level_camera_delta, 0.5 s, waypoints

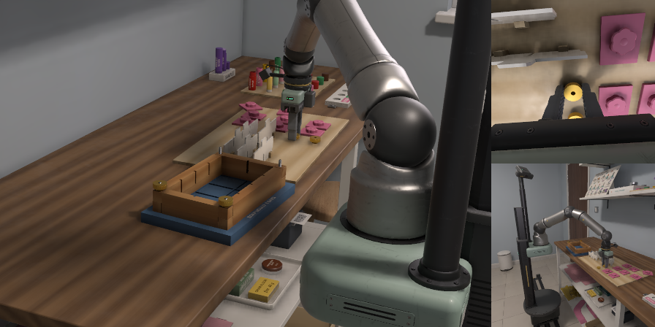R 146 615 1837, 0 100 0, 34 0 94, 26. Base. Camera 639, 1 36 93, 100 -4 0

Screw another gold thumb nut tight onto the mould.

R500445499500499500474 B500500500
